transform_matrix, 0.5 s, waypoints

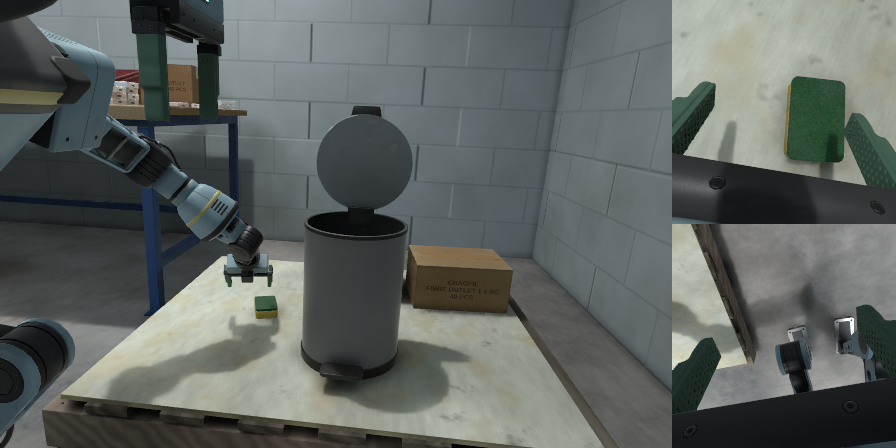R 467 89 736, 0 0 -100, 0 -100 0, 110. L 313 792 247, -15 61 -78, 97 23 0, 104. Camera 676 -361 737, -10 96 -25, 99 11 4
right matrix: 1.000 0.000 0.001 0.467 0.000 -1.000 0.000 0.089 0.001 0.000 -1.000 0.736; gripper: 0.110
left matrix: -0.176 0.973 -0.148 0.313 0.756 0.230 0.612 0.792 0.630 -0.004 -0.776 0.247; gripper: 0.104

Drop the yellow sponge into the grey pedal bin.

right matrix: 1.000 0.000 0.001 0.467 0.000 -1.000 0.000 0.088 0.001 0.000 -1.000 0.737
left matrix: -0.119 0.988 -0.103 0.363 0.772 0.157 0.616 0.765 0.625 -0.006 -0.781 0.210
